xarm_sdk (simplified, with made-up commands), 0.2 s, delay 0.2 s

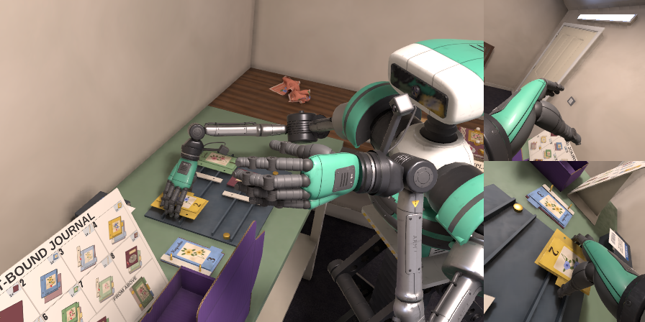R 490 -441 37, -6 -11 -99, 61 78 -12, 96, tips 0 6 125, 22 132 105, 4 132 108, -12 131 104, -30 123 86. L 500 179 609, 73 -67 -11, -68 -70 -22, 96, tips 15 12 123, 21 -106 124, 4 -106 125, -13 -107 122, -28 -104 102. Base. Camera 708 705 979, -27 -79 -56, -96 28 6
right.set_servo_cartesian([489.8, -441.4, 36.6, -173.1, 1.1, 142.0])
right.set_gripper_position(850)
right.move_thumb(0.4, 5.7, 124.6)
right.move_index(21.6, 132.2, 105.4)
right.move_middle(4.2, 131.5, 107.6)
right.move_ring(-12.3, 131.4, 104.1)
right.move_little(-30.1, 123.4, 85.5)
left.set_servo_cartesian([500.3, 178.6, 609.5, -115.7, -75.6, -107.7])
left.set_gripper_position(850)
left.move_thumb(15.1, 12.0, 123.1)
left.move_index(21.1, -105.6, 124.2)
left.move_middle(4.0, -106.2, 125.3)
left.move_ring(-12.6, -106.9, 121.5)
left.move_little(-28.1, -104.4, 102.2)
base.move(0.0, 0.0, 0.0)

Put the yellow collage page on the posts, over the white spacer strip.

right.set_servo_cartesian([502.4, -380.7, 91.8, -176.9, 11.5, 140.5])
right.move_thumb(0.9, 12.5, 125.6)
right.move_index(21.1, 129.3, 108.0)
right.move_middle(3.9, 129.5, 108.8)
right.move_ring(-12.3, 130.6, 104.6)
right.move_little(-30.3, 124.0, 84.7)
left.set_servo_cartesian([499.7, 178.9, 609.7, -115.5, -75.6, -107.8])
